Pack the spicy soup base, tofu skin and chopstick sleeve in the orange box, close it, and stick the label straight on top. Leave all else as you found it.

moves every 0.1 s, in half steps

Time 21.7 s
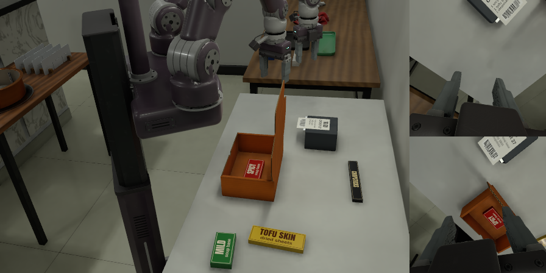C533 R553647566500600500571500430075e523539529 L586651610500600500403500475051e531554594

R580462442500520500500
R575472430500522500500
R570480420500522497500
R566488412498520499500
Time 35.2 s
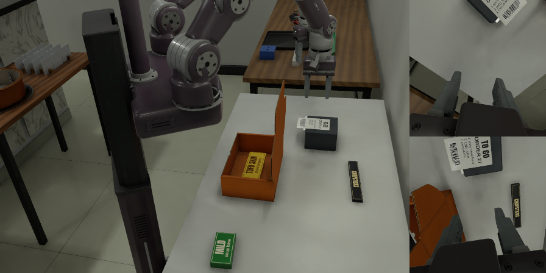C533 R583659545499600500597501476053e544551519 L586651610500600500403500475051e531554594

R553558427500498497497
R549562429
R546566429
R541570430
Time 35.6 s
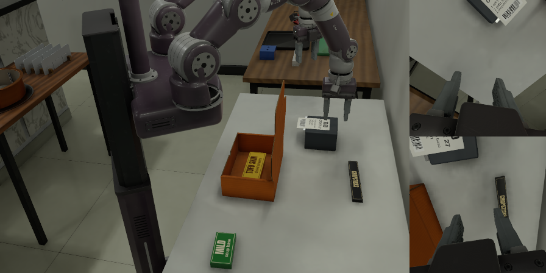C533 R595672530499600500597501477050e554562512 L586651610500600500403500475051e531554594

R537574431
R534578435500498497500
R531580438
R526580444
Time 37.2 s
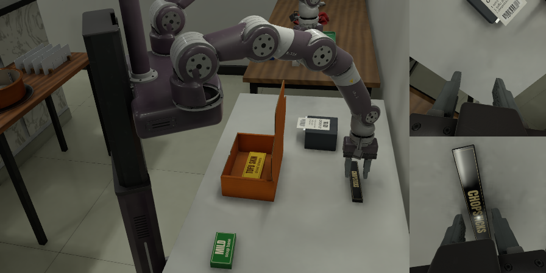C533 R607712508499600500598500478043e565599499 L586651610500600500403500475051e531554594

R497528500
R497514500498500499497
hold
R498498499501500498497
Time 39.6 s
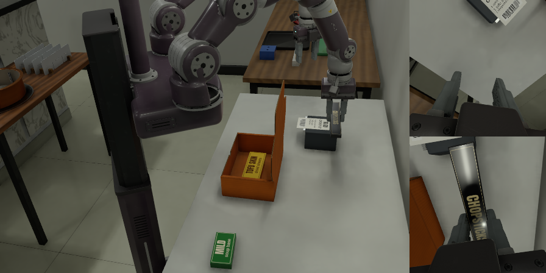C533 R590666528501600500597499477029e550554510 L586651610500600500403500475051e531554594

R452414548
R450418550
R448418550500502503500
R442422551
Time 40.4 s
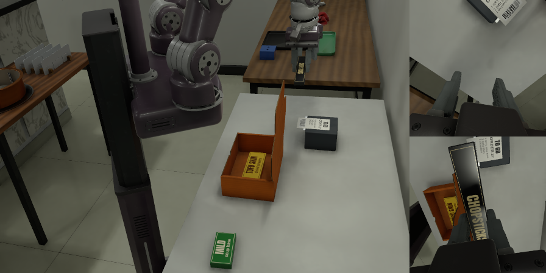C533 R566633550501600500597499476029e525531515 L586651610500600500403500475051e531554594

R406478541
R404506527500502503500
R410538508
R422564490
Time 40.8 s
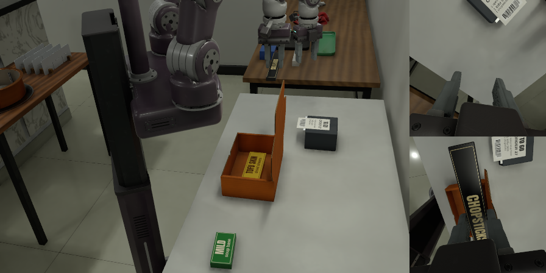C533 R546634556501600500597499475029e515528517 L585651610500600500403500475051e531554594

R437578476
R450586463
R459588455500502500500
R467588452
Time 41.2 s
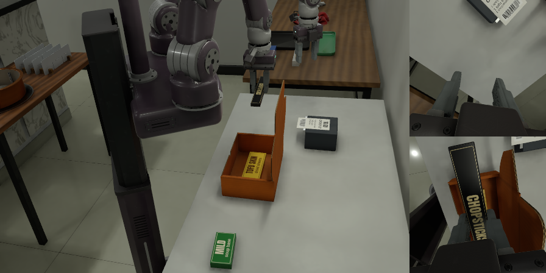C533 R535653549500600500597500475029e516534522 L586651610500600500403500475051e531554594

R473588448
R477588447
R478588445
R483586446500502500500e517574499 Le502500501
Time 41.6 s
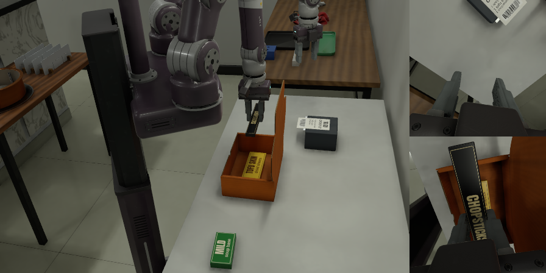C533 R530673538500600500597500475029e522547528 L586651610500600500403500475051e531554594

R484582447
R489566454
R491546467
R495526481
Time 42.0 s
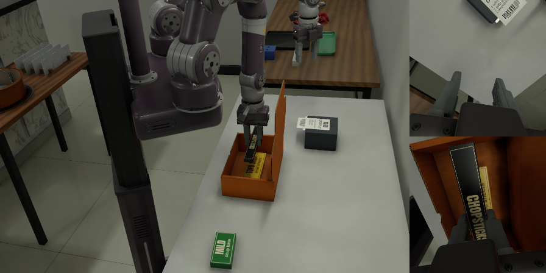C533 R528688528500600500596500474029e526561527 L586651610500600500403500475051e531554594

Re460516448
Re456508447
R498498499
Re456506447
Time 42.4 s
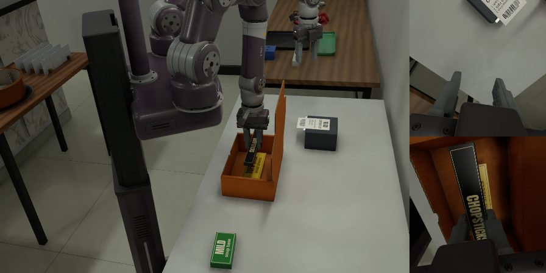C533 R528689527500600500596500474029e527562527 L586651610500600500403500475051e531554594

hold
hold
R498512496
R498526493
R499540492
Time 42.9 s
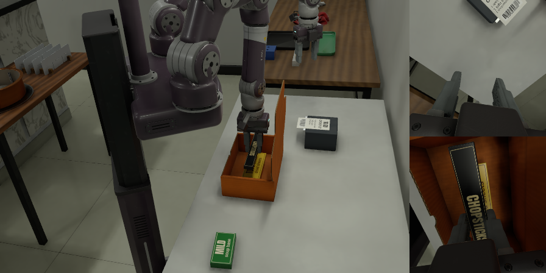C533 R528694527500600500596500474029e528565528 L586651610500600500403500475051e531554594

R498550490
R498548493
R498538496
R497528497
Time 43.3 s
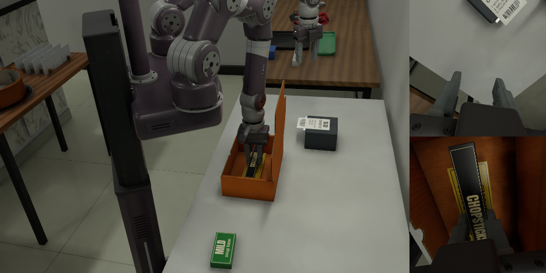C533 R528704526500600500596500474029e530576530 L586651610500600500403500475051e531554594

R497520497501500498514
R498510499
hold
R500498500500500500500
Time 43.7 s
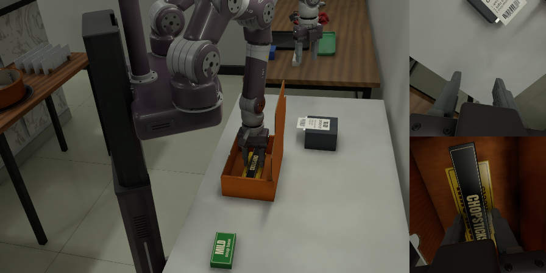C533 R527706526500600500596500474043e530579530 L586651610500600500403500475051e531554594

hold
hold
hold
R498480499
R498458499
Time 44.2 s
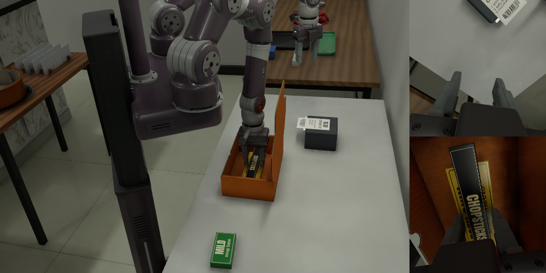C533 R528704526500600500596500474043e530577530 L586651610500600500403500475051e531554594

R497432503
R498408509
R502398520500492500500
R503396531499484502504
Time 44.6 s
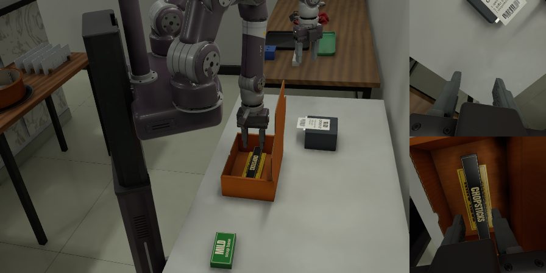C533 R528686528501600501597499476043e525559526 L585651610500600500403500475051e531554594

R506394539499480502500
R508396543500480500500
R510398545500478500500
R511398540499478502503
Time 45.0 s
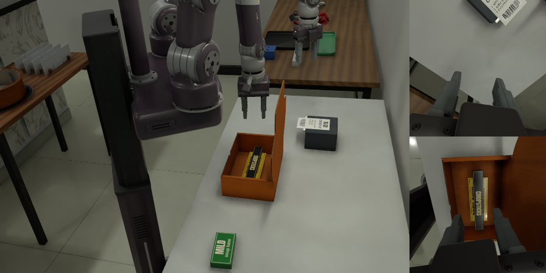C533 R530663538501600501600499491047e516540520 L586651610500600500403500475051e531554594

R512394526499478502500
R516390509499478502500
R523396482499478502500
R529406456500476500500
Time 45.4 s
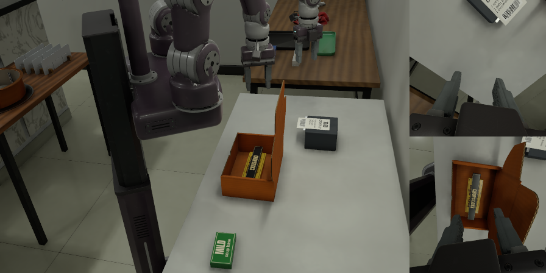C533 R534641540500600500600500508050e509526508 L586651610500600500403500475051e531554594

R539424438500478500500
R547442432497480500500
R542462444497484500500
R531478460498490499500
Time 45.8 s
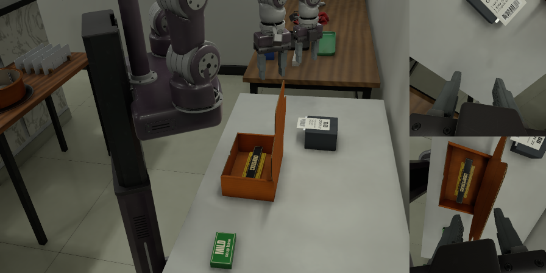C533 R543628527500600501597500522050e506521496 L586651610500600500403500475051e531554594

R515490479498494499500
hold
hold
R498500499
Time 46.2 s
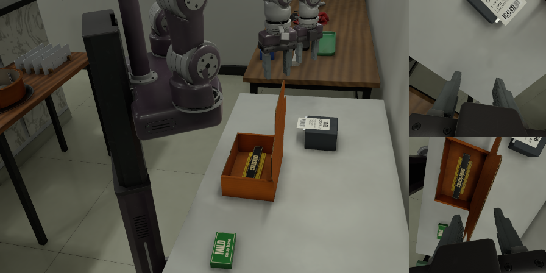C533 R545627525500600500597500525050e506520495 L586651610500600500403500475051e531554594

B499500499
B494503492
B485509479
B473516464
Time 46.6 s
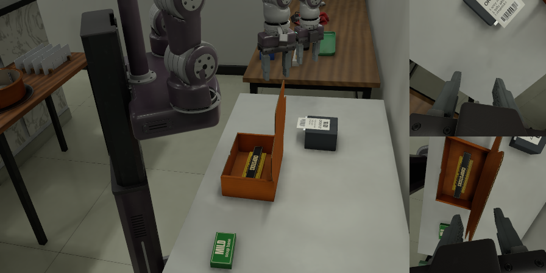C533 R544627523500600500598500522050e502520495 L586651607499600500403499477051e530554593

B463521451
B456526441
B452530434
B449532430
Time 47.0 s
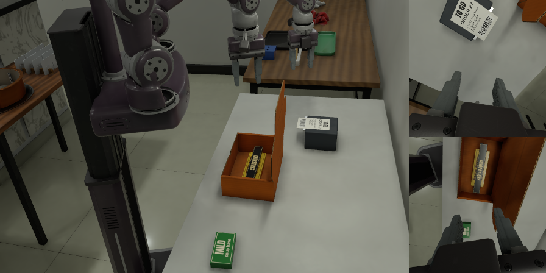C533 R520627516500600500600500505050e475520495 L576650591500600500400500495051e520553587

B449532429
B451530432
B455527438
B462522448
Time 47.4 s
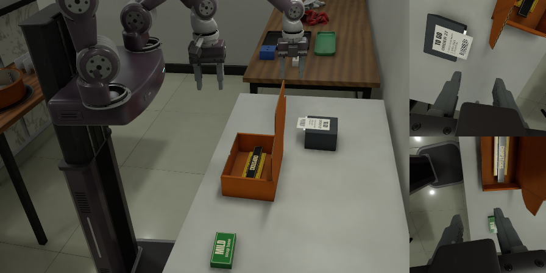C533 R493627513500600500599500484050e446520502 L564651575500600500401500515051e509554582

B471517460
B481511474
B491505488
hold
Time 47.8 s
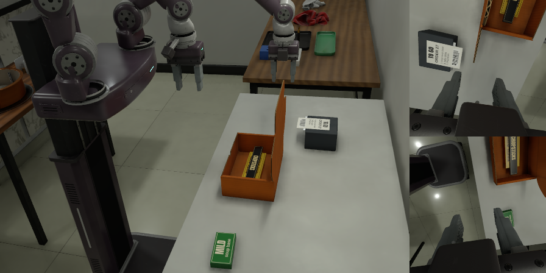C533 R482626514501600500597499476050e434520506 L558650570500600500403500524051e503554581

hold
hold
hold
hold
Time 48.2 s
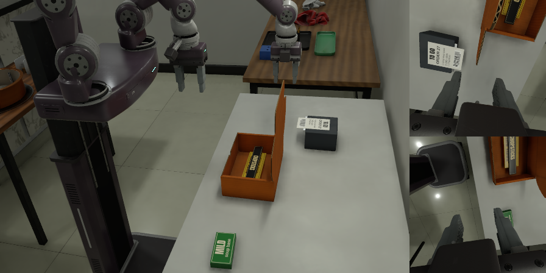C533 R483627513500600500597500476050e434520506 L559651569500600500403500524051e503554580

hold
hold
hold
hold
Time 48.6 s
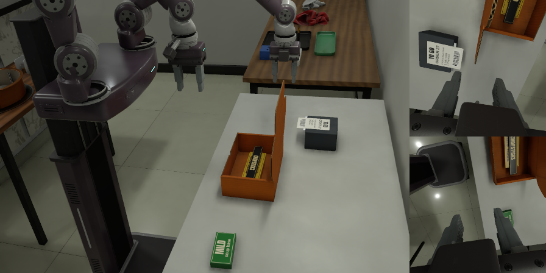C533 R483627513500600500597500476050e434520506 L558651569500600500403500524051e503554581

R511502491 L498504496496500502497
R525504479503500500500 L496510492490502502482
R547510466504500498500 L499520486485502503500
R565514453505500497497 L501526483481502505493
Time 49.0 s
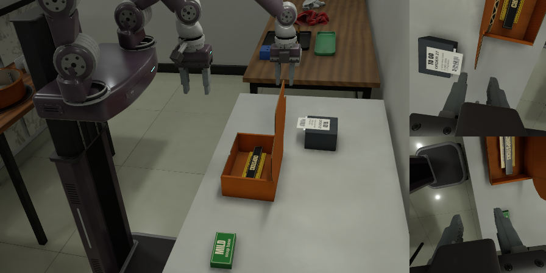C533 R489628509500600502597500476050e439522505 L558654567498600493403500525033e504556582

R576514444505502497497 L500522484483502504500
R580514439505502497495 L499514489487502503500
R578520438505500497500 L497506495492502501500
R576524441505500497494
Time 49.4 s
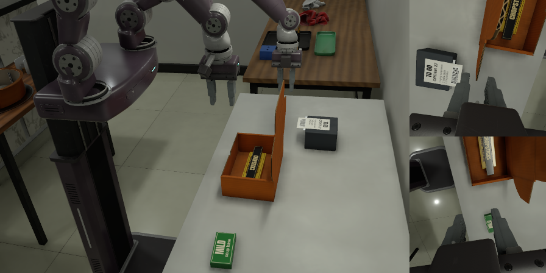C533 R506632497501600507597501475042e454529498 L559658565496598483404500526026e506560583

R576532444505502497500
R575542448505502497494
R574550452505500497500
R570558457505500494496
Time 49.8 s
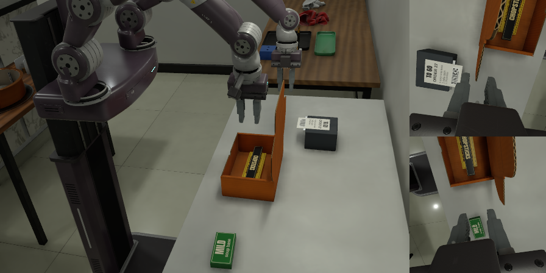C533 R523641485502599512597502475030e469542490 L559657565496598483404501526026e506560583

R562564463505502494500
R550564474505502497500
R533554486
R515540497503500497500
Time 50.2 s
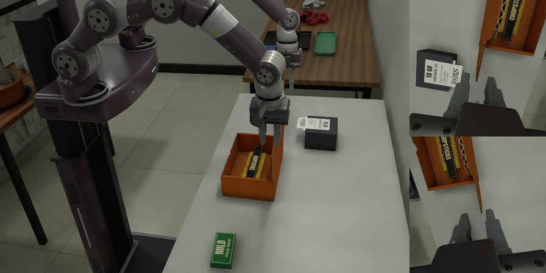C533 R535655479503599516597501474026e479557485 L559658564496598483404500526026e506560583

R504518501
R499504502
hold
hold
